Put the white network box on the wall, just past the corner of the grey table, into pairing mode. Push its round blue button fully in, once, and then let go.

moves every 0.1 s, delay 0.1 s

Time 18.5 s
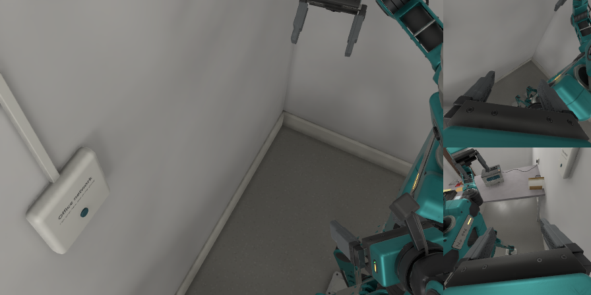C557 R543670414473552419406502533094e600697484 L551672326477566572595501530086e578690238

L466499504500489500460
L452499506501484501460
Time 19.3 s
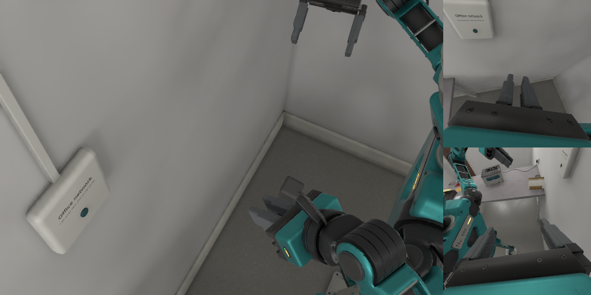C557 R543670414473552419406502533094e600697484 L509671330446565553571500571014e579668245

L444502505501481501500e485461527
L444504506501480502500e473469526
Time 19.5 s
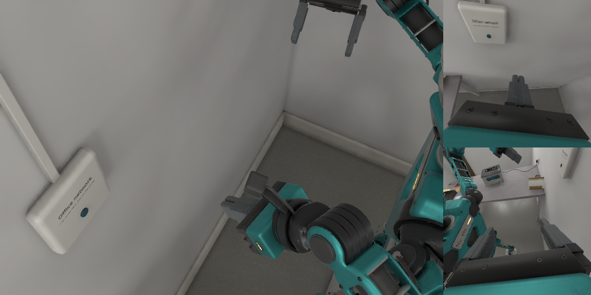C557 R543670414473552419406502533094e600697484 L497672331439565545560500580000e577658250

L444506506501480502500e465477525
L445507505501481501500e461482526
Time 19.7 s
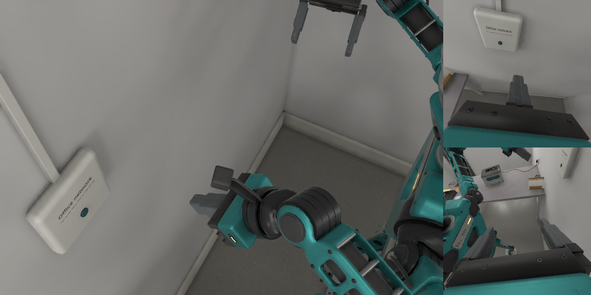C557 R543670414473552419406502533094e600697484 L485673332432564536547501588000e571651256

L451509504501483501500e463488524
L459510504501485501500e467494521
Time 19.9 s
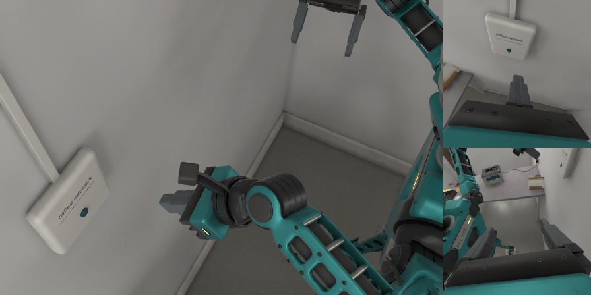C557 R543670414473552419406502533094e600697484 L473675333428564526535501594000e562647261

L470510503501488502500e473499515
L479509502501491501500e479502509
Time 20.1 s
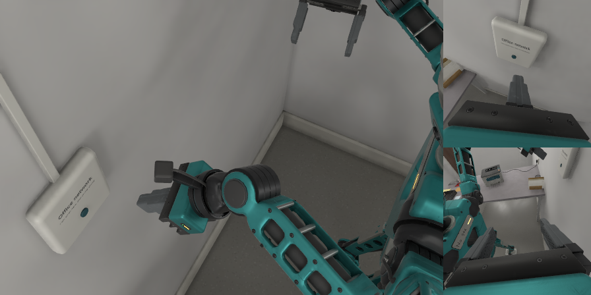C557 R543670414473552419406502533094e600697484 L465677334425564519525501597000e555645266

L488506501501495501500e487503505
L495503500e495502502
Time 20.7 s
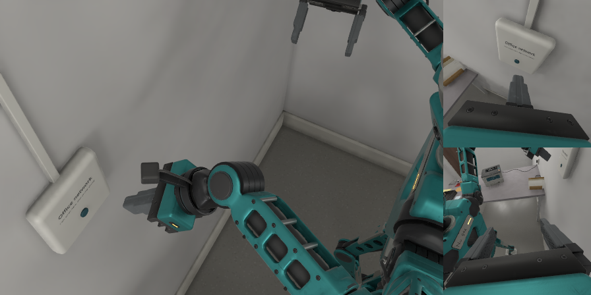C557 R543670414473552419406502533094e600697484 L460680334423563514518500598000e549646269

L486515499500499500500
L480521499
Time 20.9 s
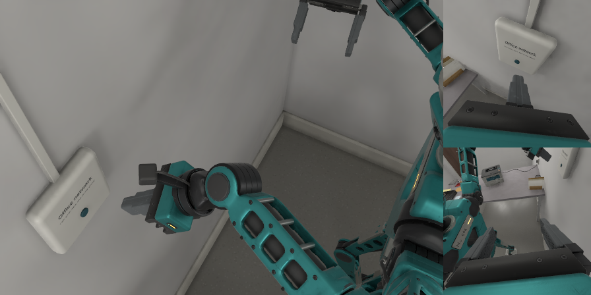C557 R543670414473552419406502533094e600697484 L458681334423562514518500598000e548646269

L478522499
L479522499
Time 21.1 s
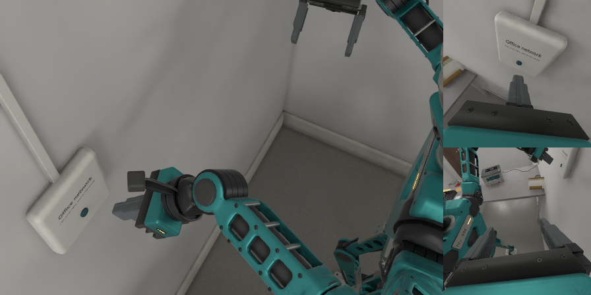C557 R543670414473552419406502533094e600697484 L454686334423563514518500598000e545647270

L480522498500500500500
L482520499
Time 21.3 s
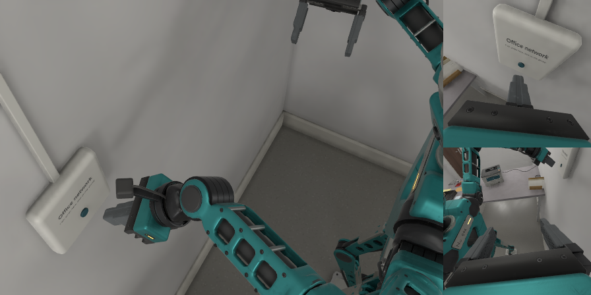C557 R543670414473552419406502533094e600697484 L449691333423563514518500598000e542648272

L486515499
L493508500
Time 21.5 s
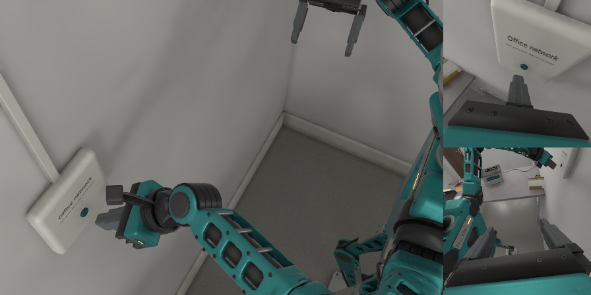C557 R543670414473552419406502533094e600697484 L444696333423563514517500598000e538650274

L498502500
L500500500
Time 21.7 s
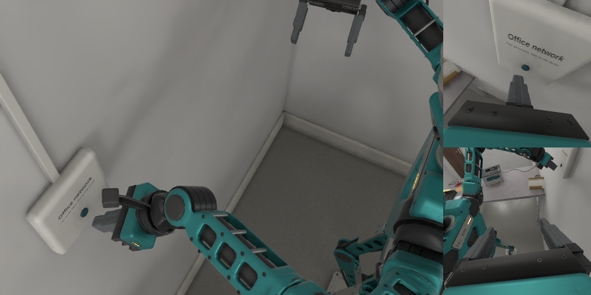C557 R543670414473552419406502533094e600697484 L444697333423563514518500598000e537650274

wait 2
L499500500
L497500501
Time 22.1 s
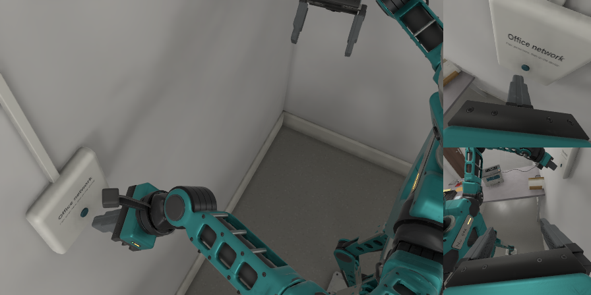C557 R543670414473552419406502533094e600697484 L444697333423563514518500598000e537650274

L496501502
L495501503
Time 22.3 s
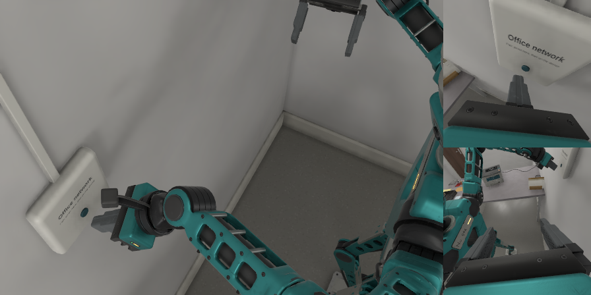C557 R543670414473552419406502533094e600697484 L443697333423563514517500598000e537650274

L495501503
L496501502
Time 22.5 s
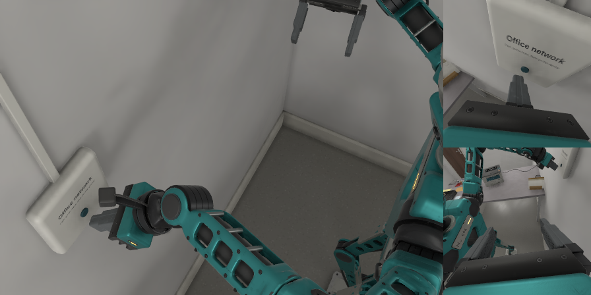C557 R543670414473552419406502533094e600697484 L442697334423563514517500598000e536650275

L496501502
L496500502
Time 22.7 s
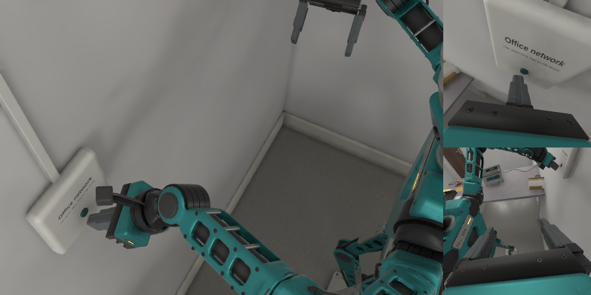C557 R543670414473552419406502533094e600697484 L441697334423563514517500598000e535650276

L496500503
L496500502e495505500
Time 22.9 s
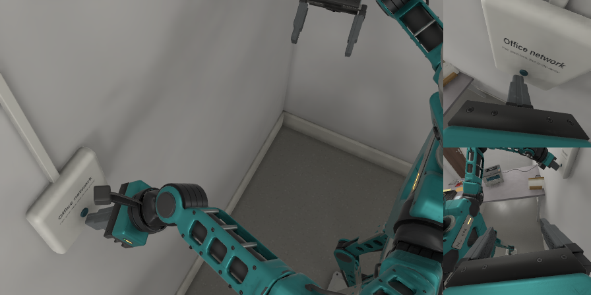C557 R543670414473552419406502533094e600697484 L440697335423563514518500598000e534650277

L496500502e494508498
L496500501e494507498
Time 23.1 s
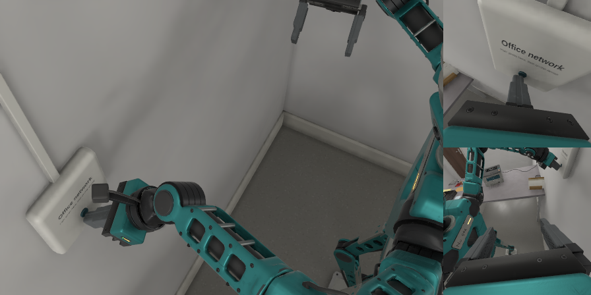C557 R543670414473552419406502533094e600697484 L439697335423563514518500598000e533651277

L496500502e495504500
L494501502
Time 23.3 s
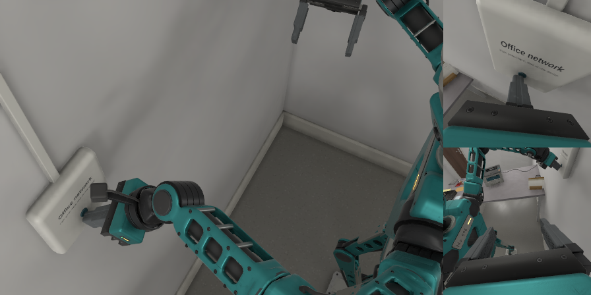C557 R544670414473552419406502533094e600697484 L439697335423563514518500598000e533652276

L499501500
hold
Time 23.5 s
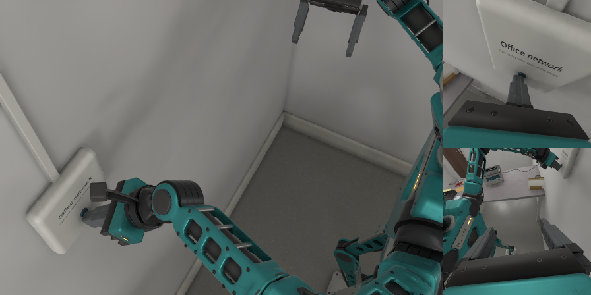C557 R544670414472552419406502533094e600697484 L439697336423563513518500598000e532653276

hold
hold
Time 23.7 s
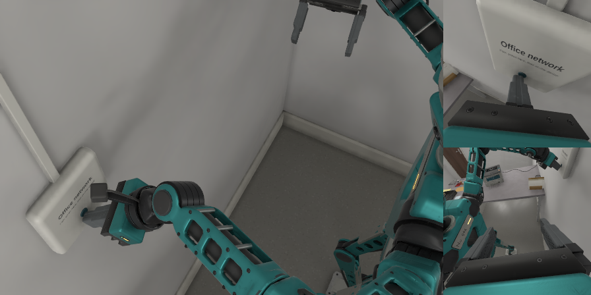C557 R543670414473552419406502533094e600697484 L439697335423563514518500598000e532653276

hold
hold
L506499497
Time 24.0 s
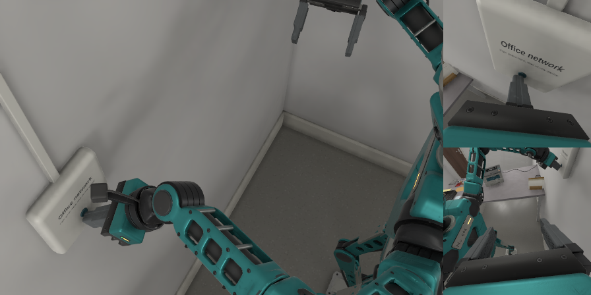C557 R543670414473552419406502533094e600697484 L439697335423563514518500598000e532653276

L513498494500500500540
L522493491500500500540
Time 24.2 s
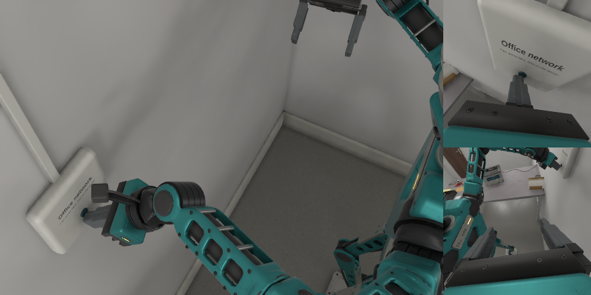C557 R543670414473552419406502533094e600697484 L441697335423563514518500598000e534653273

L529488489500500500540
L530484490500500500540
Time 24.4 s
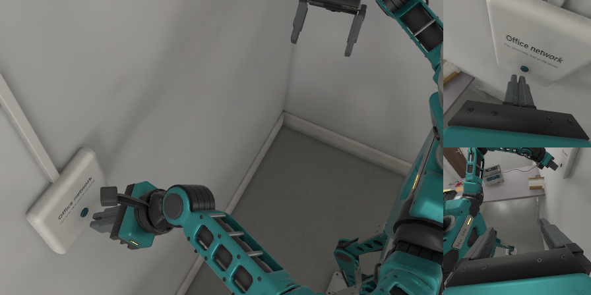C557 R543670414473552419406502533094e600697484 L445696333423562514518500598009e536653271

L529483492500500499540
L525484494500499499540
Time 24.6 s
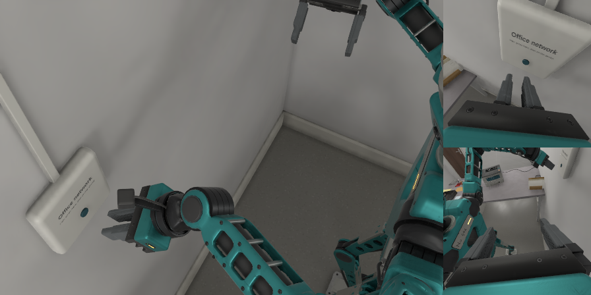C557 R543670414473551419406502533094e600697484 L452692331423562514518500598027e541653267

L520486496500499499540
L515489497499500500540
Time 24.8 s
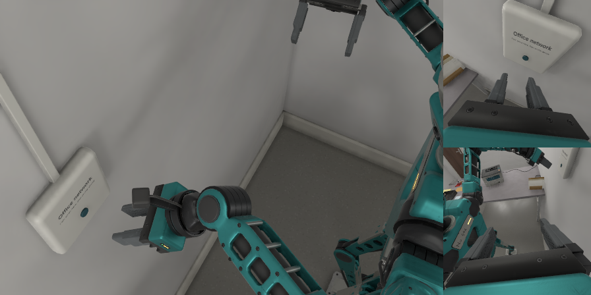C557 R543670414473551419406502533094e600697484 L457689330423562514517500598045e545653264

L510492498499500500540
L505496499
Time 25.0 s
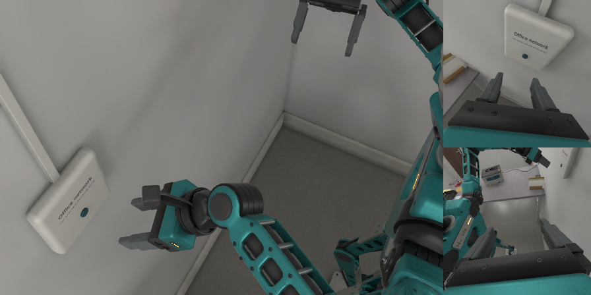C557 R543670414473551419406502533094e600697484 L461686329423562513517500598063e547653262

hold
hold
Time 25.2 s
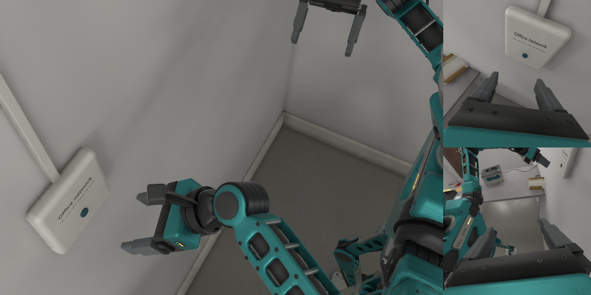C557 R543670414473552419406502533094e600697484 L462685329423563513517500599081e548653262

hold
hold
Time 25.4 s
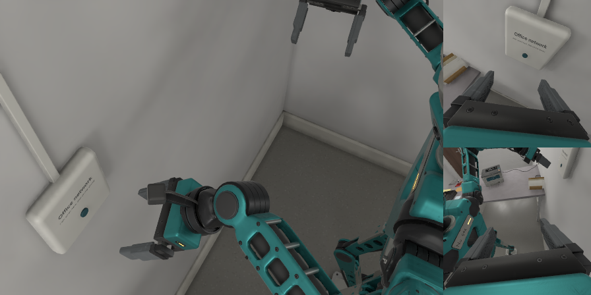C557 R543670414473552419406502533094e600697484 L462685329423563513517500599094e548653262

hold
hold
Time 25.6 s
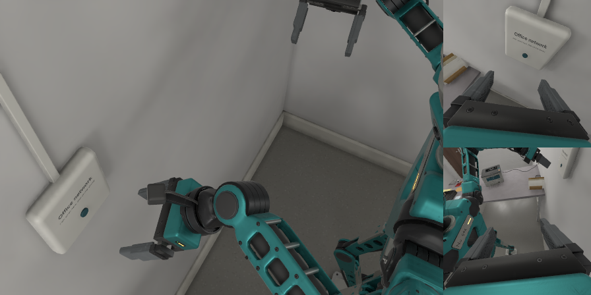C557 R543670414473552419406502533094e600697484 L462685329423563513517500599094e548653262

hold
hold
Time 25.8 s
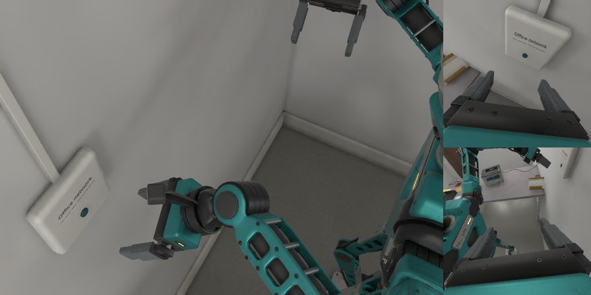C557 R543670414473552419406502533094e600697484 L462685329423563513517500599094e548653262

hold
hold
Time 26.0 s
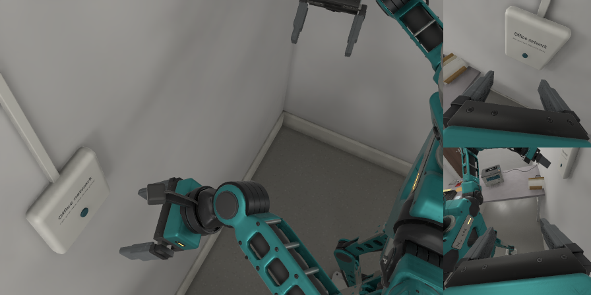C557 R543670414473552419406502533094e600697484 L462685329423563513517500599094e548653262

hold
hold
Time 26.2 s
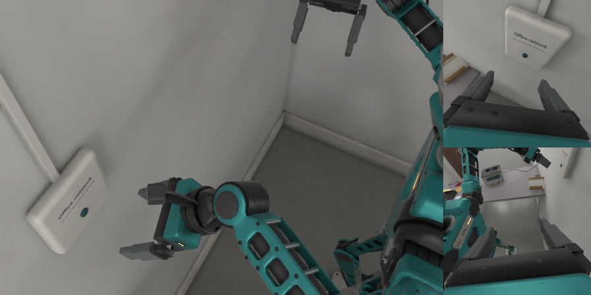C557 R543670414473552419406502533094e600697484 L462685329423563513517500599094e548653262

done
